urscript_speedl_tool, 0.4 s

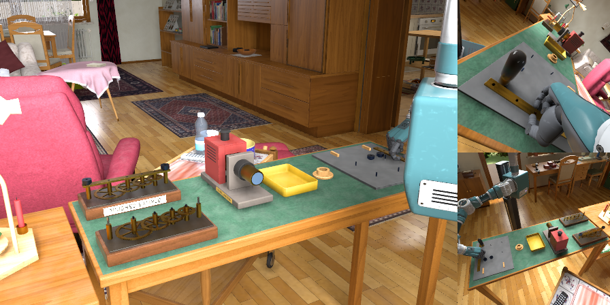R 571 550 1430, 0 100 0, -91 0 -42, 5, tips 18 32 107, 18 60 108, 7 44 65, -10 41 58, -22 40 53. Base. Camera 553, 0 34 94, 100 1 0

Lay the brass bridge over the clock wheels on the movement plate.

speedl(in_tool([-0.001, -0.008, -0.022, 0.00, 0.00, 0.00]), a=5)
rq_move(255)
set_thumb([0.000, 0.000, 0.000])
set_index([0.000, 0.000, 0.000])
set_middle([0.000, 0.003, -0.004])
set_ring([0.000, 0.002, -0.002])
set_little([-0.001, 0.002, -0.002])
set_base([0.000, 0.000, 0.000])
